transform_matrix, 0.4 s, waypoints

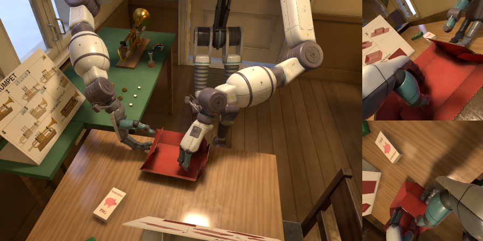R 628 -364 831, 29 93 -22, 11 -26 -96, 49, tips 21 23 153, 30 93 154, 6 92 154. L 673 -204 762, 0 0 -100, -86 52 0, 50, tips 22 -23 153, 30 -93 154, 6 -94 154. Camera 1324 -274 1591, -72 4 -69, 4 100 1
right matrix: 0.950 0.115 0.292 0.628 -0.255 -0.260 0.931 -0.364 0.183 -0.959 -0.218 0.831; gripper: 0.049; thumb: 0.021 0.023 0.153; index: 0.030 0.093 0.154; middle: 0.006 0.092 0.154
left matrix: -0.518 -0.855 0.001 0.673 -0.855 0.518 0.004 -0.204 -0.004 0.001 -1.000 0.762; gripper: 0.050; thumb: 0.022 -0.023 0.153; index: 0.030 -0.093 0.154; middle: 0.006 -0.094 0.154

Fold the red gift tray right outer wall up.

right matrix: 0.951 0.128 0.282 0.634 -0.255 -0.194 0.947 -0.343 0.176 -0.973 -0.152 0.814; gripper: 0.050; thumb: 0.021 0.023 0.154; middle: 0.006 0.095 0.155
left matrix: -0.512 -0.859 0.004 0.672 -0.859 0.512 0.005 -0.204 -0.006 -0.001 -1.000 0.750; gripper: 0.052; thumb: 0.025 -0.023 0.154; index: 0.030 -0.096 0.155
